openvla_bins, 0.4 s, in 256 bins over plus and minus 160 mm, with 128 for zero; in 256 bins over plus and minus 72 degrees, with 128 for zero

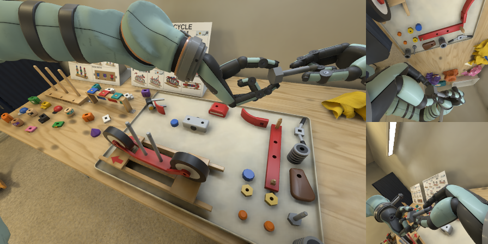R 185 -79 231, -98 16 15, -2 -73 68, 10, tips 13 23 105, 13 56 105, 6 36 62. L 139 -71 240, 97 -19 -17, -24 -91 -33, 10, tips 13 -23 104, 13 -54 105, 5 -38 53. Base. Head 25 31. Camera 454, -13 -67 -73

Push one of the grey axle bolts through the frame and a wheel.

128 128 128 128 128 128 34 128 128 128 128 128 128 128 128 128 128 128 128 128 128 128 0 128 128 128 128 128 128 128 128 128 128 128 128 128 128
